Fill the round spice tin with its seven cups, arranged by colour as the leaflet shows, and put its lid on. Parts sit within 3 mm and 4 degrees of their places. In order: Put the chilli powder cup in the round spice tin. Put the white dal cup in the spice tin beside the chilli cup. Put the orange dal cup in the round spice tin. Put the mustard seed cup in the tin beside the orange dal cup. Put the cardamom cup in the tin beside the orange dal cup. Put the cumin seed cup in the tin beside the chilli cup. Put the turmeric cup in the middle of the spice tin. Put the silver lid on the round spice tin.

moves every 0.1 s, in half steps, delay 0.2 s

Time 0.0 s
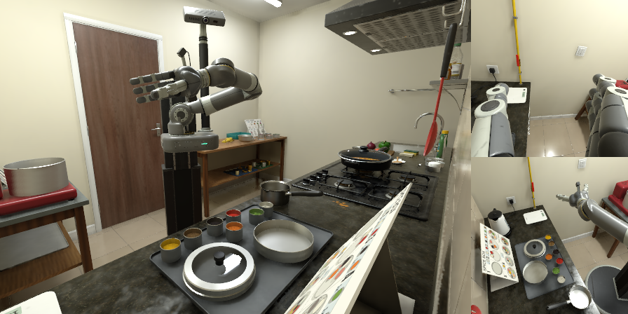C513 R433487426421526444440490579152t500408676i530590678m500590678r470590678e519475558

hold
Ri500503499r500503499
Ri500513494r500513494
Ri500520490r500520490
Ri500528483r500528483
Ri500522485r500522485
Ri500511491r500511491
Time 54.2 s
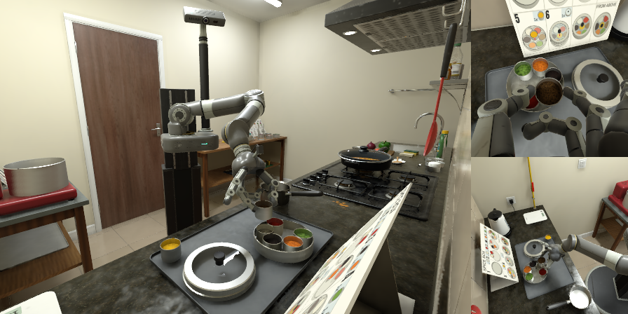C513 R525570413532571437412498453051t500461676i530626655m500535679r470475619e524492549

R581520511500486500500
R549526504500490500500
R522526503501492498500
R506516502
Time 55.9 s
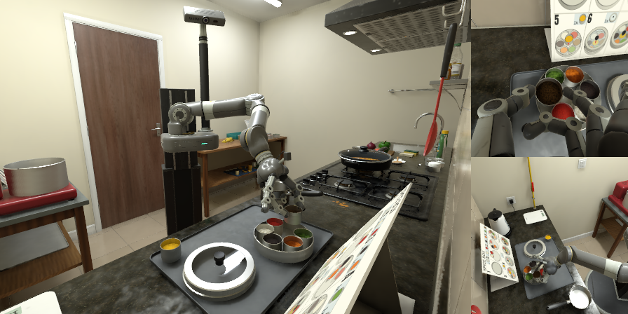C513 R543577416540571441418498442051t500461676i530626655m500535679r470475619e524497550

R500524500
R500528500
R500532500e502530505
R499530502
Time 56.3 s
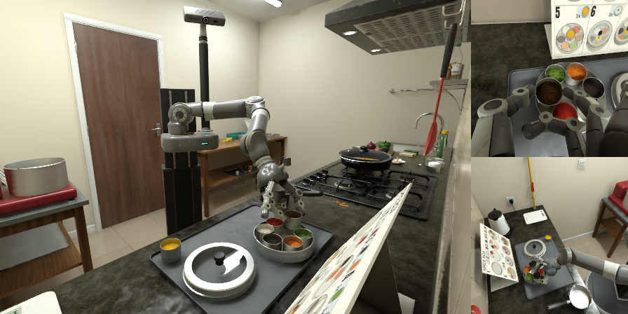C513 R543582416540571441418498442051t500461676i530626655m500535679r470475619e525500549

R501522503
R500510500
hold
hold
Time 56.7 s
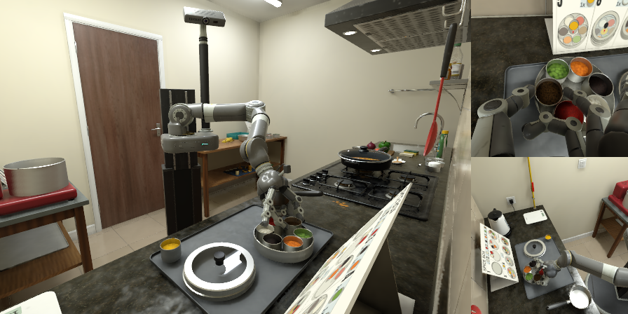C513 R544587416540571441418498442051t500461676i530626655m500535679r470475619e525505549

hold
Rt500490500m500510500
R500500500t500485499
Rt500483499m500511500
Rt500493500m500507500
Rt500502500m500502499
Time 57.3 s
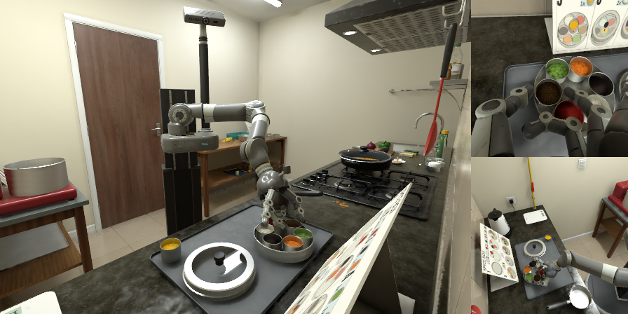C513 R544587416540570441418498442067t500452676i530626655m500542679r470475619e525505549

Rt500506501m500499499
Rt500506500
hold
Rt500502500
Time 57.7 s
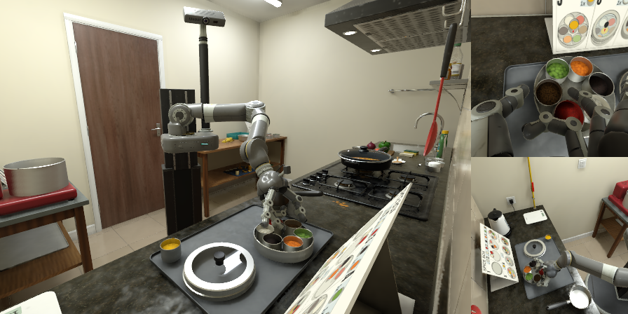C513 R544587416540571441418498442072t500451676i530626655m500545679r470475619e525505549

hold
hold
R500488500
R496472499
R482454496
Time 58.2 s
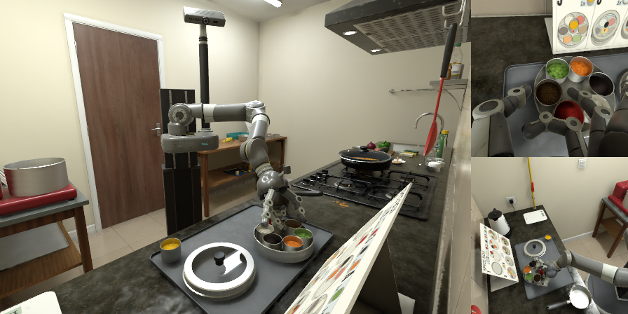C513 R544586416540570441418498442069t500453676i530626655m500545678r470475619e525504549

R463446491
R434464481e497480478
R412486474500498500500
R400500472
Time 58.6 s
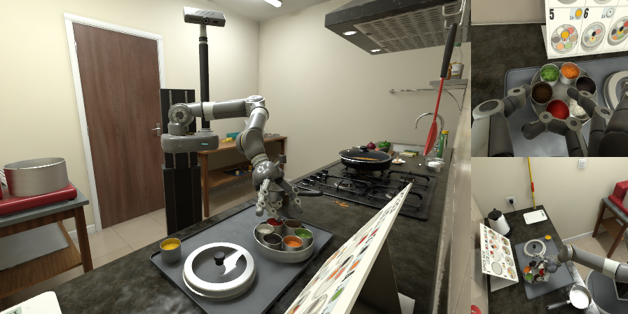C513 R536577414540570441418498443069t500453676i530626655m500545678r470475619e524498547

R400502472
R399500473e491506442
R399500473e486504436
R400500472500498500500e481500428
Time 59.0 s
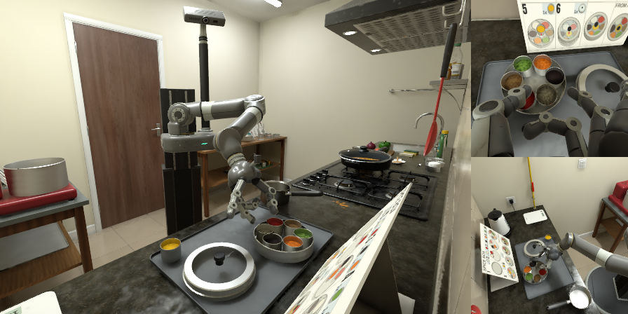C513 R514577408540570441419498442069t500453676i530626655m500545678r470475619e523498535

R400500472e478502424
R400500472e475504426
R400500472e468502421
R399502473e464502422
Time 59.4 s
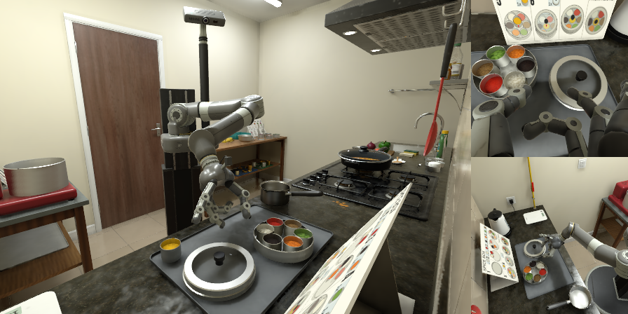C513 R492577401541570441419497441069t500453676i530626655m500545678r470475619e518499519

R399500473500498500500e458502420
R400500472e452498420
R402502472e448502423
R409508477e447510428
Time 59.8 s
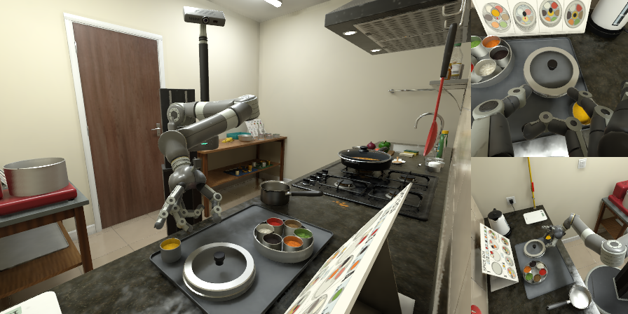C513 R469577395541570442420497440069t500453676i530626655m500545678r470475619e509499501

R422516479e450514438
R450524487
R477522494
R494512500
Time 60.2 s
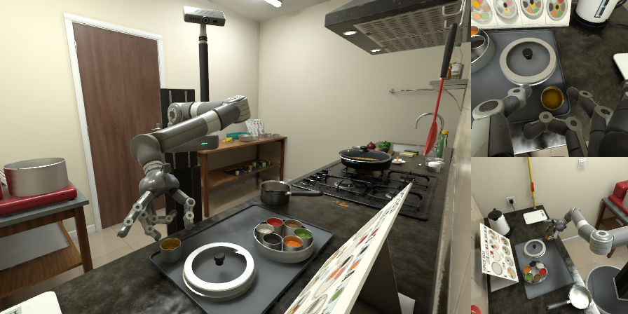C513 R453580390541570442420498440069t500453676i530626655m500545678r470475619e499502488

R500504500
hold
R500500500
hold
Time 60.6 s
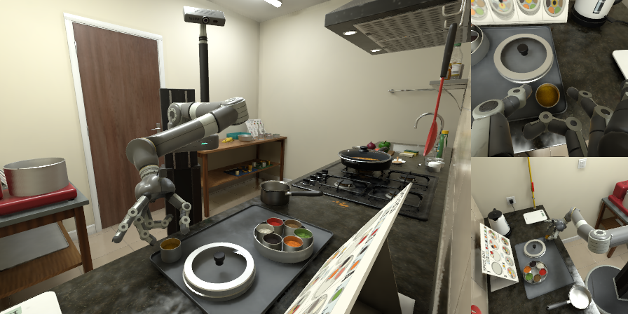C513 R452582390541570442420498440069t500453676i530626655m500545678r470475619e499503487

R499508502
R499516502
R499526502
R500530500
R500528500
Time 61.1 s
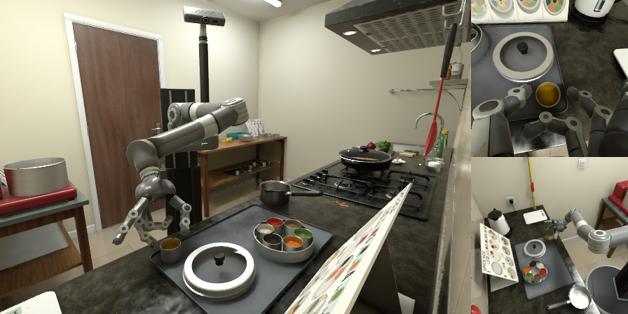C513 R452584390541570442420497440069t500453676i530626655m500545678r470475619e498505487

R500520500
hold
hold
hold
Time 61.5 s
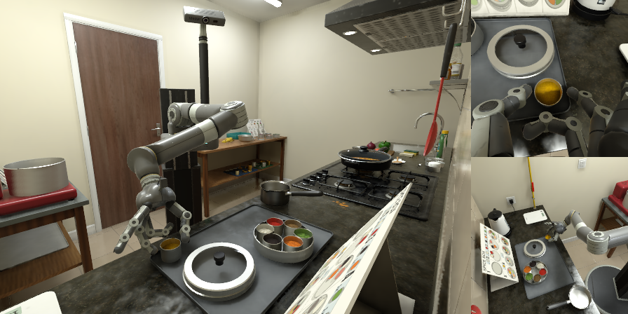C513 R452590390541570442420498440069t500453676i530626655m500545678r470475619e498507486

hold
hold
R502502501
hold
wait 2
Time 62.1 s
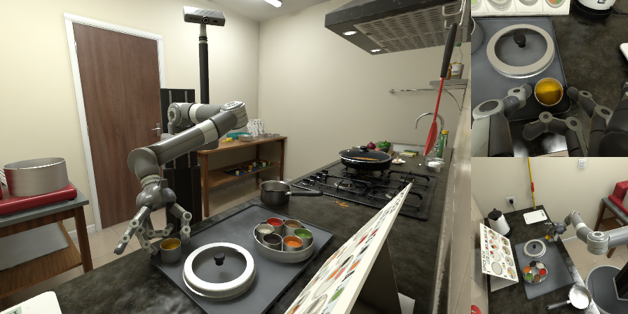C513 R452590390541570442420497440069t500453676i530626655m500545678r470475619e498507486

Rt500508500m500490500
hold
Rm500490500
Rm500494500
Rm500495499
Rt500503500m500493499
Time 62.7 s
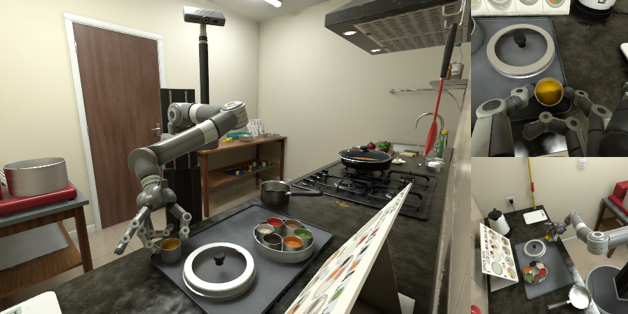C513 R452590390541570442420497440052t500460676i530626655m500535679r470475619e498507486

Rt500504500m500491498
Rt500505500m500489498
Rt500506499m500489497
Rt500507499m500488497
Rt500508498
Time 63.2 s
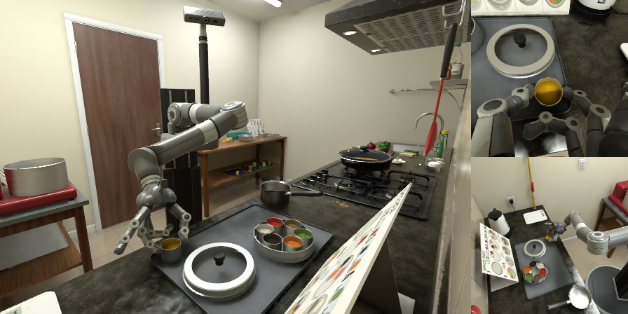C513 R452590390541570442420497440050t500460676i530626655m500534678r470475619e498507486

hold
R501498503
R499488502500498500500e500498500
R500472500
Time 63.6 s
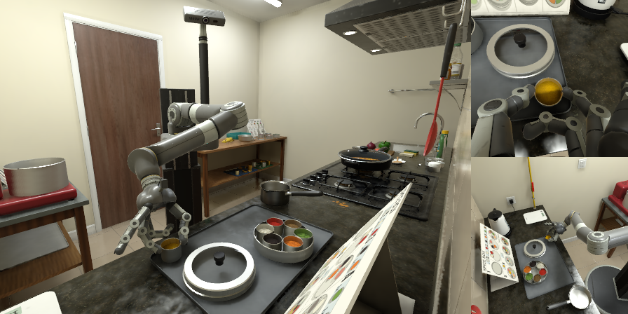C513 R452590391541570442420497440050t500461676i530626655m500533678r470475619e498507487

R500448500500498500500
R504428499500498500500e504458508
R524422504500496500500e516454522
R548432508500496500500e527460537
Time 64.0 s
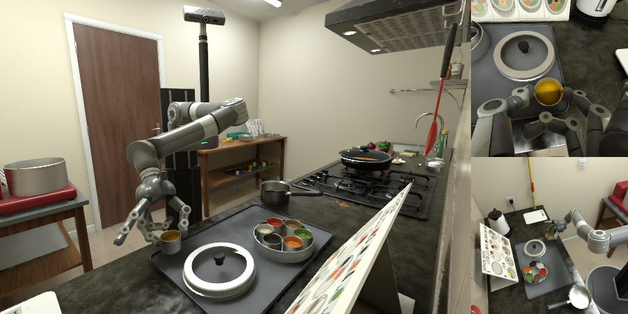C513 R453580391542570442421497439050t500461676i530626655m500533678r470475619e499501488

R574458511500496500500e538476549
R592486515502494501500e545496558
R600500516
R600500516500496500500
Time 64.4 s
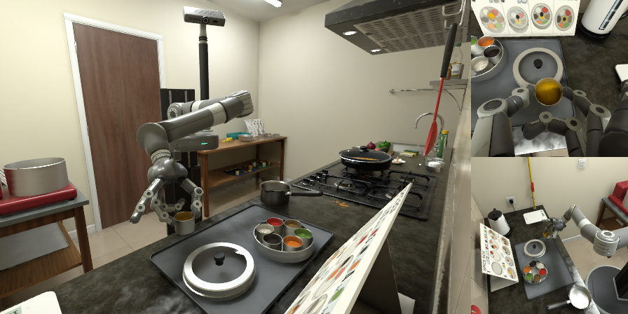C513 R468570393543571444423497436050t500461676i530626655m500533678r470475619e507496498

R598500517498496499500
R598498517499496497500e535506563
R600500518501494498500e530508559
R600500518500494500500e526508558
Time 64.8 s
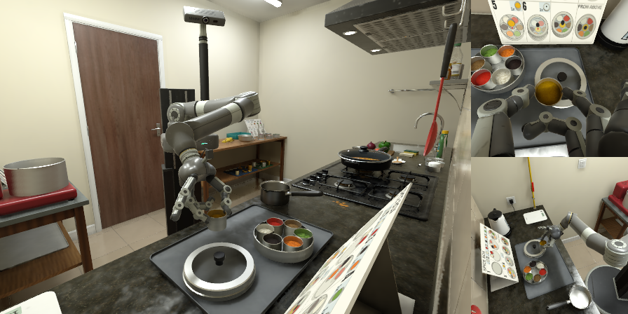C513 R490570397545570445425498434050t500461676i530626655m500533678r470475619e515496512

R598500517500496500500e523504557
R600498518500496500500e521504556
R598498517500496500500e518510551
R596502516498496499500
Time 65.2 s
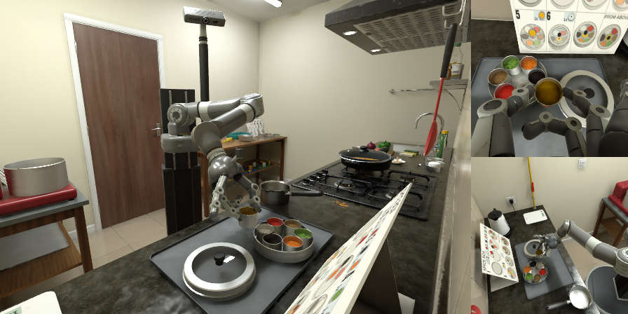C513 R512570401547571447427498432050t500461676i530626655m500533678r470475619e520497524

R586514515498496499500
R572522512500496500500
R544526507500496500500
R518524504
